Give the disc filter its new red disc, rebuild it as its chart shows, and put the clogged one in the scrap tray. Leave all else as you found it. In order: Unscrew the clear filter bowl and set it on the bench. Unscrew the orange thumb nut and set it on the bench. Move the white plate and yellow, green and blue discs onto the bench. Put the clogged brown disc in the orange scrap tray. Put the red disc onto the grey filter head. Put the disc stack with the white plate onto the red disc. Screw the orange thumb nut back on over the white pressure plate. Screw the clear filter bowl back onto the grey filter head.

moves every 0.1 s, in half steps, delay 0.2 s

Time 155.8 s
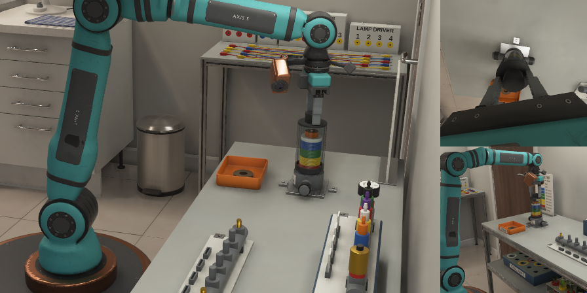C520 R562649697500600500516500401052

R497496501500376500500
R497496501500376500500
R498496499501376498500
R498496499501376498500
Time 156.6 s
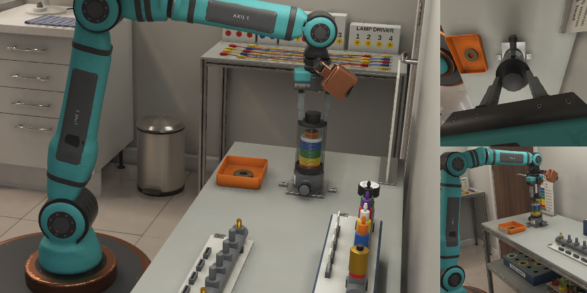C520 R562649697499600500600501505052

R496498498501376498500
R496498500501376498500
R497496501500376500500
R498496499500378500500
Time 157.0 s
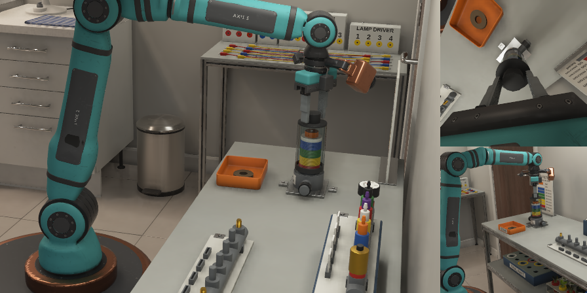C520 R562649697500600500568500573052

R498498499500378500500
R498498499501376498500
R498498499501376498500
R498496499500376500500
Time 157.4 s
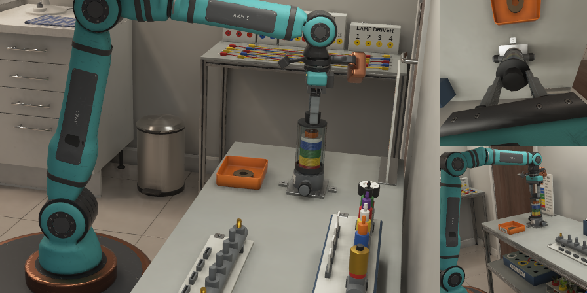C520 R562649697500600500498500600052

R496496498500378500500
R496498498500378500500
R496498498500378500500
R498498499500376500500
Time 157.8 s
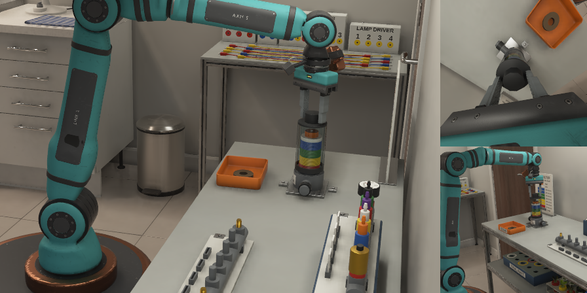C520 R562649697500600499428501569052

R498496499499376502500
R498496499499376502500
R497496501499400502500
R497498501500442500500
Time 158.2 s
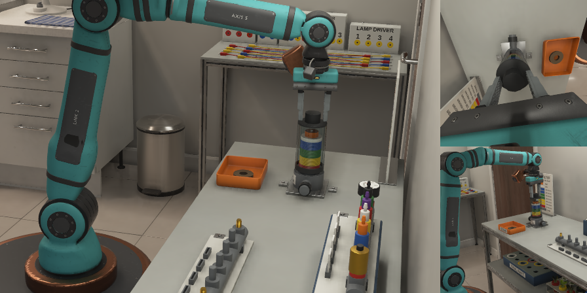C520 R562649697501600500400501499052

R497498501500478500500
R498498499
hold
hold
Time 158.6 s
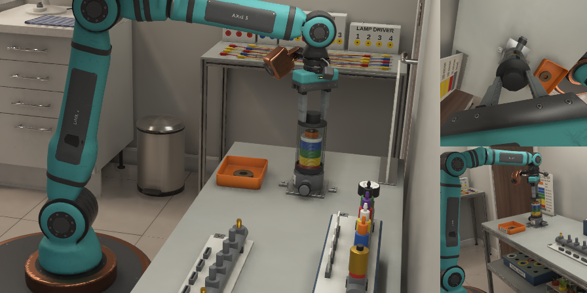C520 R562649697500600500410500455052

R498498499500500500460
R498498499500500500460
R498498499500500500460
R498498499500500500490
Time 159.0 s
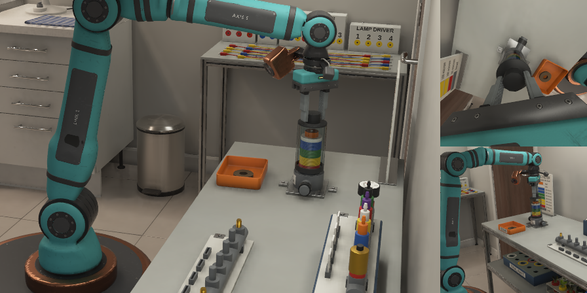C520 R562649697500600500411500455041

R498498499500524500490
R498498499500564500490
R498498499500600500500
R498498499500618500500
R498498499500622500500
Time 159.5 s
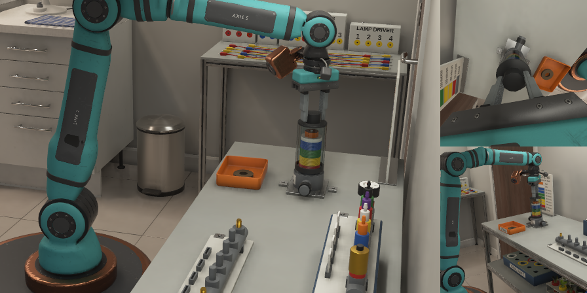C520 R562649697500600500405500469041

R498498499500624500500
R498498499500624500500
R498498499500624500500
R498498499500624500500
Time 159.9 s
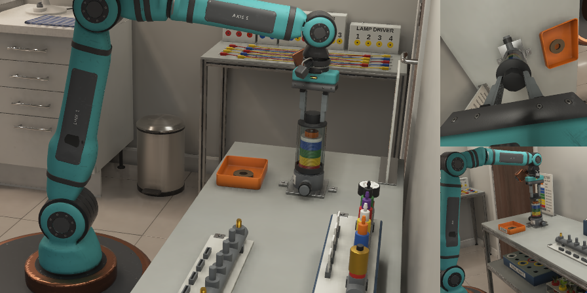C520 R562649697500600500410500543041

R498498499501624498500
R498498499501622498500
R498498499501622498500
R498498499501624498500
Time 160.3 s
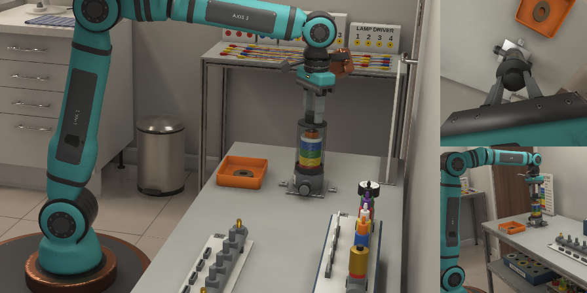C520 R562649697500600500466500594041

R498498499501624498500
R498498499500624500500
R498498499500622500500
R498498499500624500500
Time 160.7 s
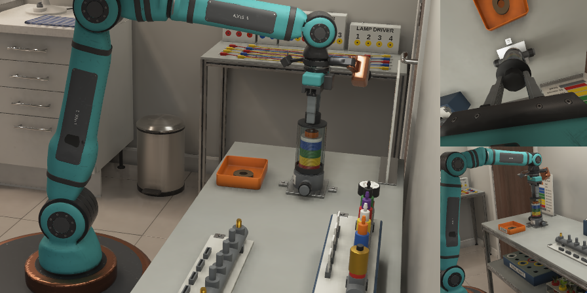C520 R562649697500600500541500591041

R498498499500624500500
R498498499500624500500
R498498499500622500500
R498498499500622500500
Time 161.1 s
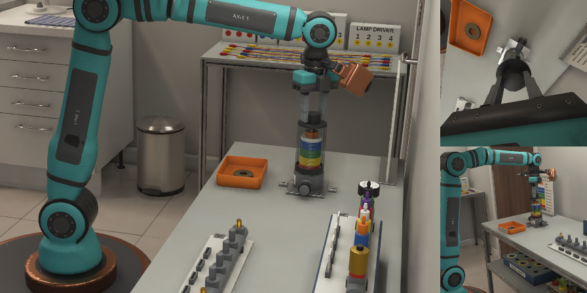C520 R562649697500600500593500536041

R498498499500622500500
R498498499500624500500
R498498499500624500500
R498498499500624500500
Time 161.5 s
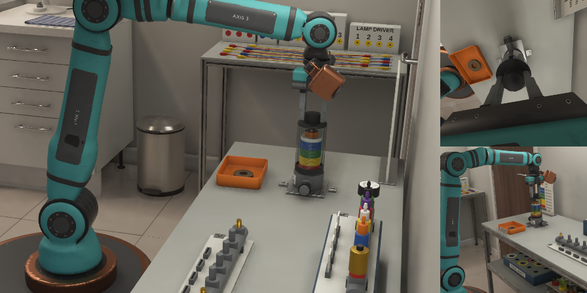C520 R562649697500600500592500461041

R498498499500624500500
R498498499500600500500
R498498499500558500500
R498498499500522500500
